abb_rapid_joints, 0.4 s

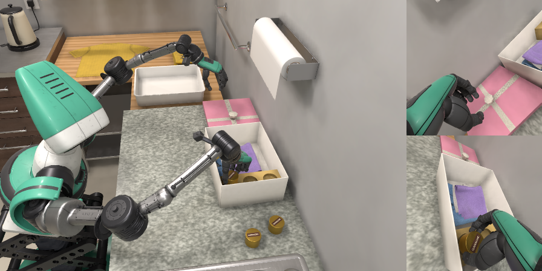R joints 131 30 -85 57 107 -83 -20, 693 -147 104, -8 -9 -99, 64 76 -12, 40, tips 15 16 124, 23 69 126, 6 72 125, -10 43 56, -22 42 51. L joints 145 47 -95 69 95 -72 12, 706 279 186, 13 -3 -99, -97 20 -13, 29, tips 15 -25 124, 21 -68 126, 4 -69 126, -13 -69 121, -28 -71 109. Torso joints 74. Base. Camera 504 -867 890, 10 76 -64, 99 -13 0
T_ROB_R: MoveAbsJ [131.1,29.7,-84.8,56.6,106.8,-82.6,-19.7], vmax, fine, tool0;
T_ROB_R: g_MoveTo 40.4;
T_ROB_R: Set_thumb [15.4,15.5,124.5];
T_ROB_R: Set_index [23.5,69.4,125.7];
T_ROB_R: Set_middle [5.8,72.3,125.2];
T_ROB_R: Set_ring [-10.3,43.1,55.6];
T_ROB_R: Set_little [-22.1,42.2,50.5];
T_ROB_L: MoveAbsJ [144.9,47.2,-94.8,69.3,95.3,-71.8,11.9], vmax, fine, tool0;
T_ROB_L: g_MoveTo 28.6;
T_ROB_L: Set_thumb [14.8,-24.9,124.4];
T_ROB_L: Set_index [21.5,-68.3,125.5];
T_ROB_L: Set_middle [3.9,-68.8,125.5];
T_ROB_L: Set_ring [-12.6,-69.0,121.1];
T_ROB_L: Set_little [-27.8,-70.7,109.1];
Set_torso [73.7];
Set_base [0.0,0.0,0.0];

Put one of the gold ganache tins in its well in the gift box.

T_ROB_R: MoveAbsJ [130.4,30.9,-84.7,58.7,106.2,-81.5,-19.4], vmax, fine, tool0;
T_ROB_R: g_MoveTo 25.4;
T_ROB_R: Set_thumb [15.6,34.5,120.5];
T_ROB_R: Set_index [22.2,59.5,123.5];
T_ROB_R: Set_middle [6.5,63.3,122.2];
T_ROB_R: Set_ring [-10.6,43.4,55.5];
T_ROB_R: Set_little [-21.7,42.1,50.4];
T_ROB_L: g_MoveTo 28.0;
T_ROB_L: Set_thumb [14.8,-25.1,124.4];
T_ROB_L: Set_index [21.5,-68.4,125.5];
T_ROB_L: Set_middle [3.9,-68.9,125.5];
T_ROB_L: Set_ring [-12.6,-68.8,121.1];
T_ROB_L: Set_little [-27.7,-70.7,109.0];
Set_base [0.0,0.1,0.0];
